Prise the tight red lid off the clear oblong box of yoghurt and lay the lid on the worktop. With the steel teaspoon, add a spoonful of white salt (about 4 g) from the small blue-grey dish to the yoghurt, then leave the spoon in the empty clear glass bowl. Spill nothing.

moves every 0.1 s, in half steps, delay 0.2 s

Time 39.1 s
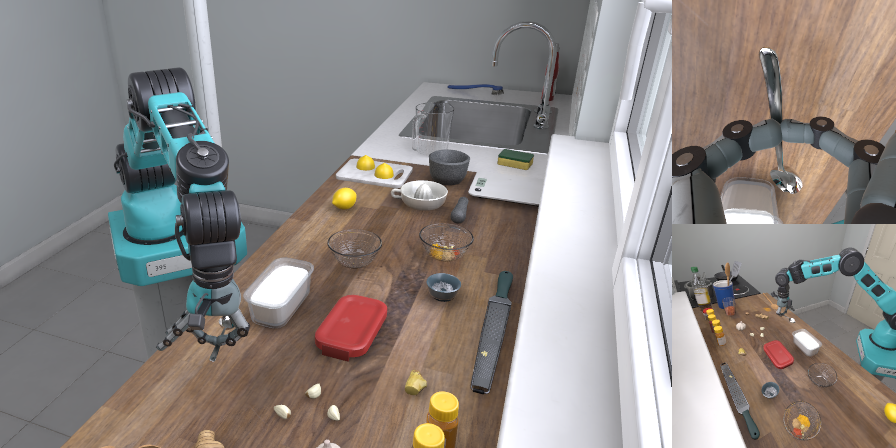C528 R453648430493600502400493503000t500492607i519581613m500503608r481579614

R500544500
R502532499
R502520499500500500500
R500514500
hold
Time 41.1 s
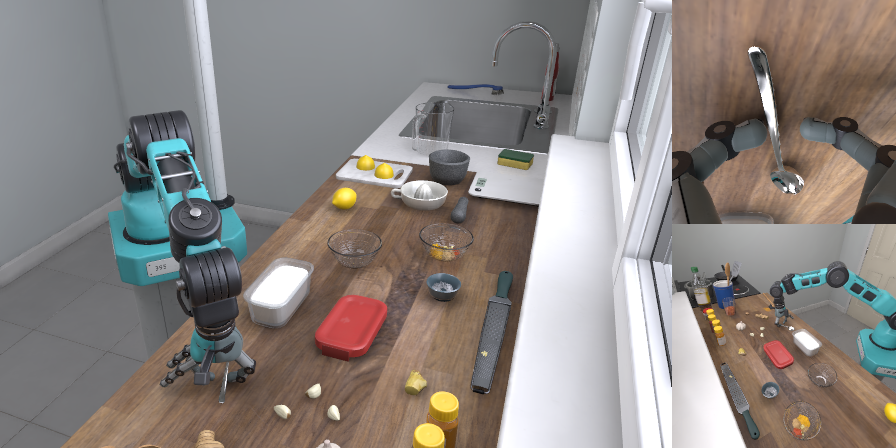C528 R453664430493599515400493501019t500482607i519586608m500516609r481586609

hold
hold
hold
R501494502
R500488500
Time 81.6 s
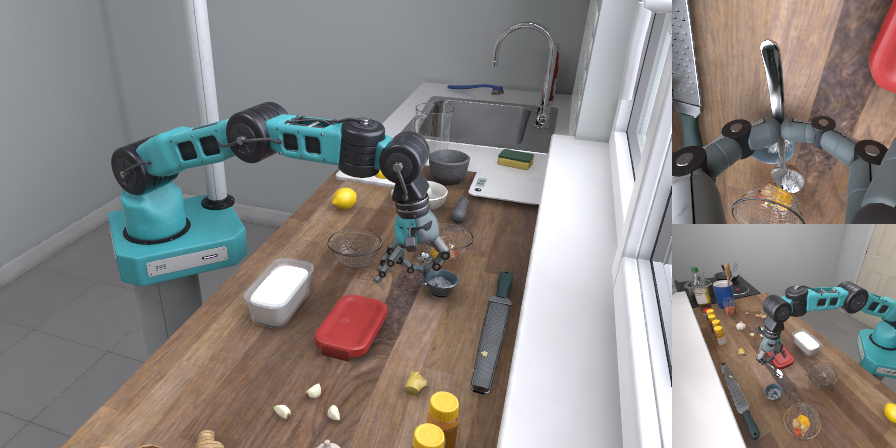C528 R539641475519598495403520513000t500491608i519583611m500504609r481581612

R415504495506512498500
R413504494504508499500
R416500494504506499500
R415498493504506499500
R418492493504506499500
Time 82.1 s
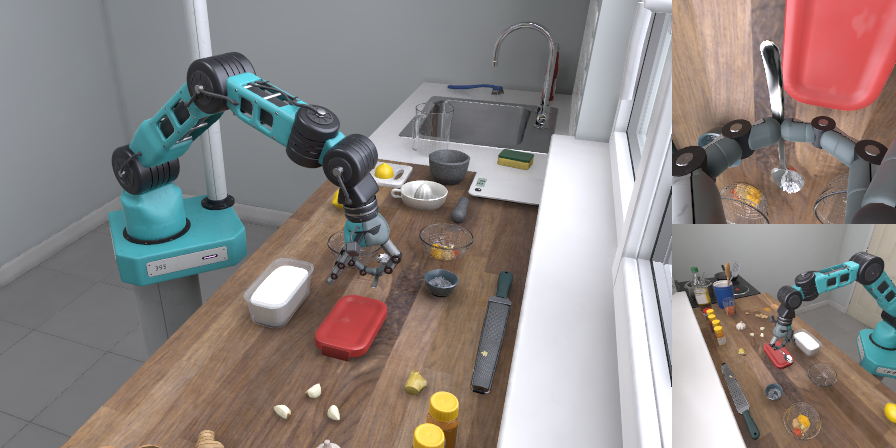C528 R516641472521598497405521522000t500491608i519583611m500504609r481581612

R418484493504506499500
R418488493504506499500
R415496493504506499500
R415502493503506498500
R415504493503506498500
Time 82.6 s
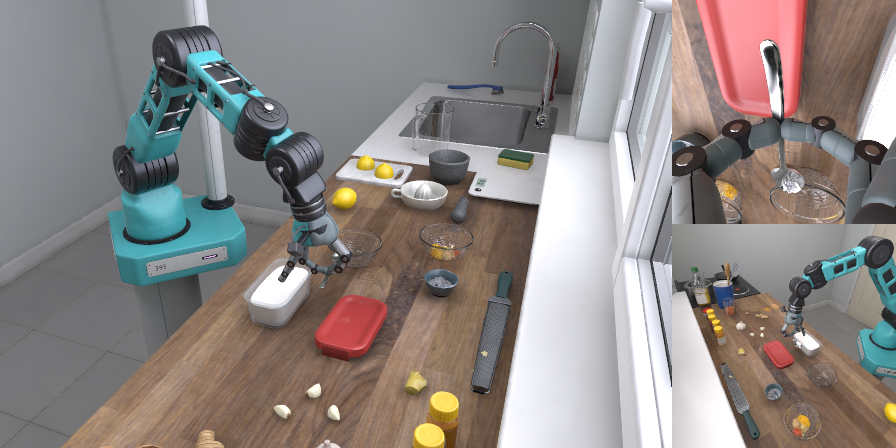C528 R494639470522598500406521528000t500491608i519583611m500504609r481581612

R418512493504506499500
R423520494
R444512497489502505500
R467492501473500511500
R487480506466500514500
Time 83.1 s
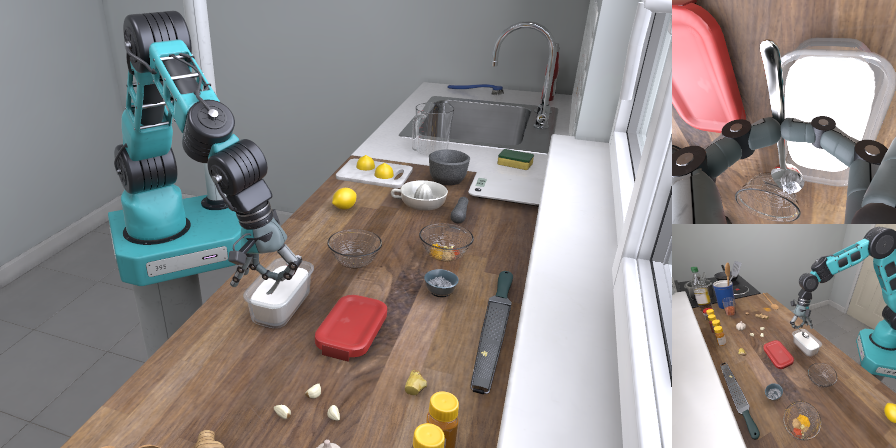C528 R473641469524597502408522534000t500491608i519583611m500504609r481581612

R498476508463500513500
R504478509461500514500
R505478511461500514500
R506480513462500516500
R506480515462500516500t500504497m500495498
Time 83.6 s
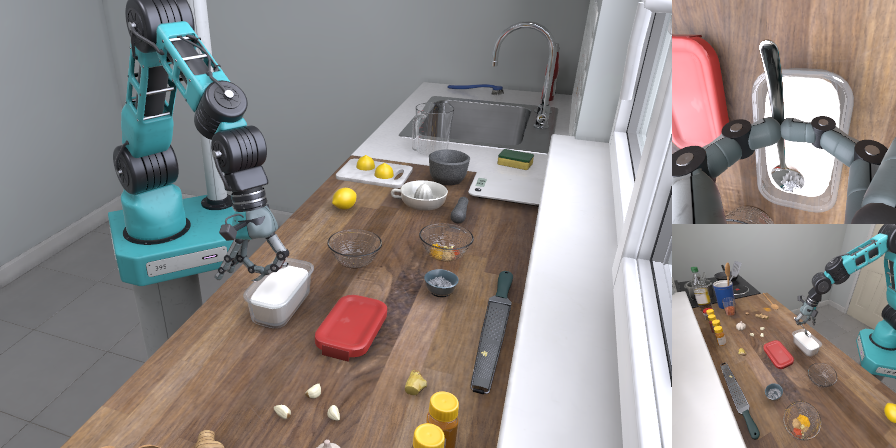C528 R468637469514595473406521527000t500491608i519583611m500504609r481581612

R507482517461500514500
R508484519461500514500
R509486520463502513500
R507486522463502513500
R507488522461500514500
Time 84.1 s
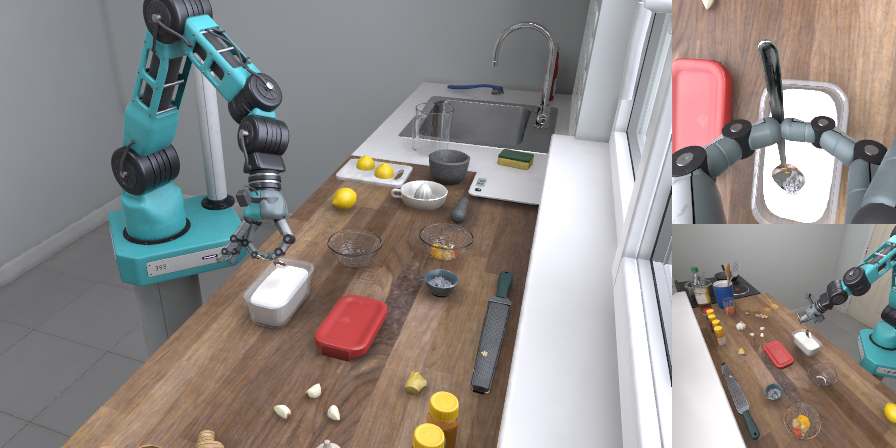C528 R469632472503581442404517520000t500491608i519583611m500504610r481581612

R509490523461500514500
R510492525461500514500
R510492525463500513500
R509494520469500511500
R506494515477500509500m500495496
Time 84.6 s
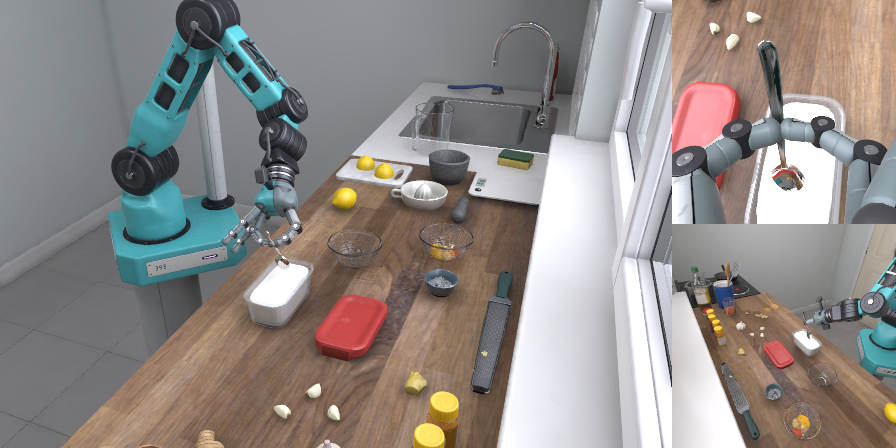C528 R471628478494557418402512515000t500491608i519583611m500504610r481581612

R503498508486500505500
hold
hold
hold
hold
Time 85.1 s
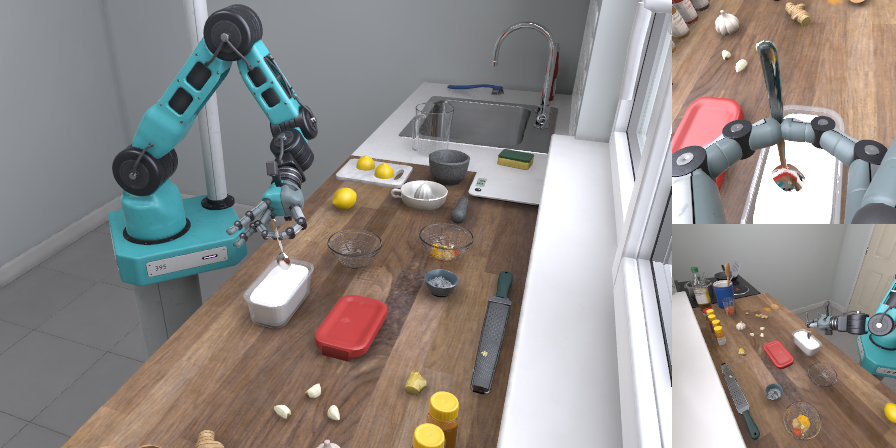C528 R473627481492540409401509513000t500491608i519583611m500504609r481581612

hold
hold
hold
hold
hold
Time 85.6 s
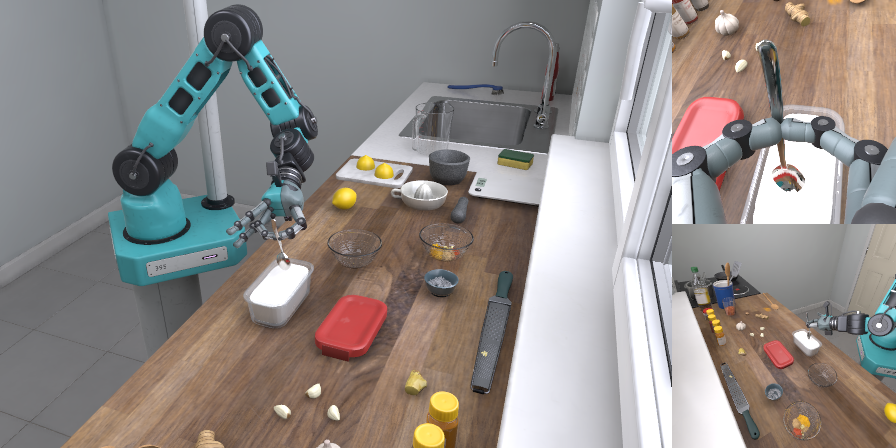C528 R473627481492540409401509513000t500491608i519583611m500504609r481581612

hold
hold
hold
hold
hold
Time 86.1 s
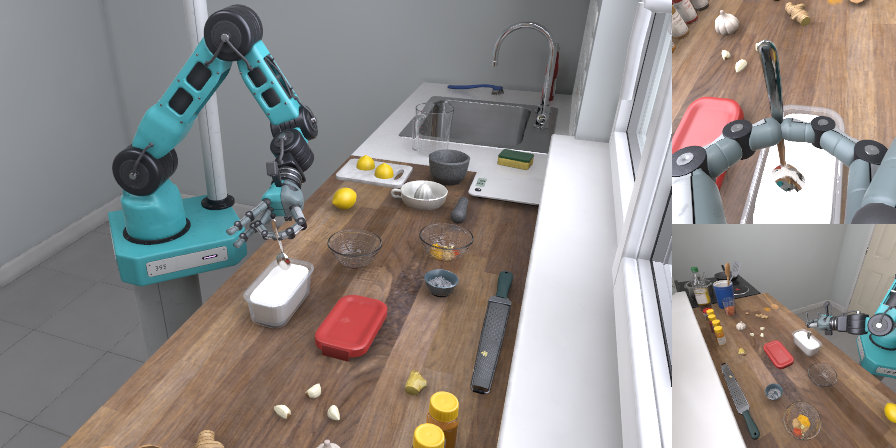C528 R473627481492540409401509513000t500491608i519583611m500504609r481581612

hold
hold
hold
hold
hold
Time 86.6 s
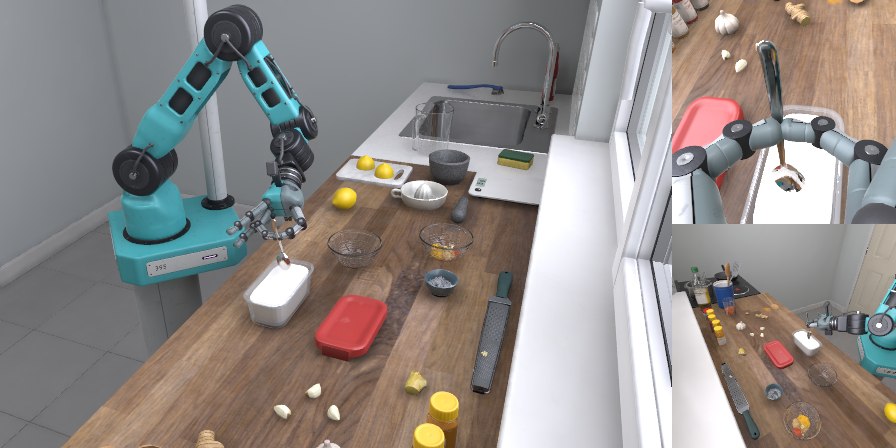C528 R473627481492540409401509513000t500492607i519583611m500504609r481581612

hold
hold
hold
hold
hold
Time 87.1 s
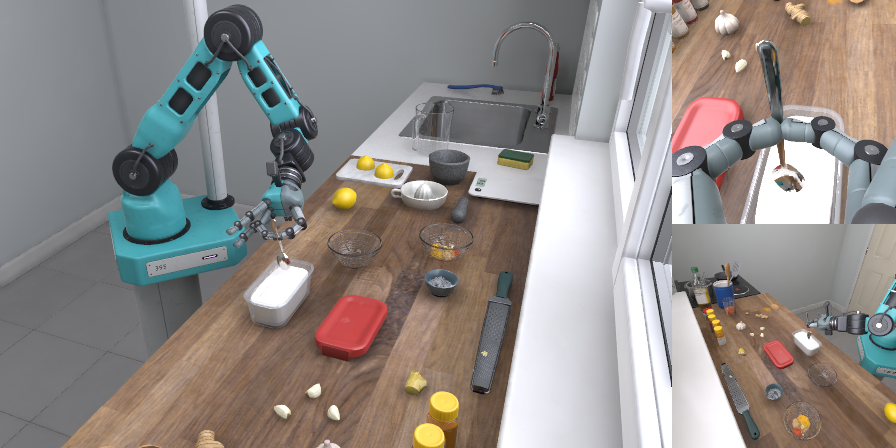C528 R473627481492541409401509513000t500492607i519583611m500504609r481581612

R517492500
R542486501501498502500
R568482500504494499500
R585482497509490499500
R594488499509486499500
